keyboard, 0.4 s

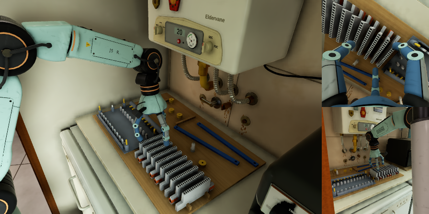R -11 472 579, 12 97 -20, -54 23 81, 95, tips 0 -61 149, 46 26 149, -46 26 149. Base. Camera 580, 1 53 85, 100 -1 0

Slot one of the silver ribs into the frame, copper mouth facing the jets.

> d1 f4 w2 z34
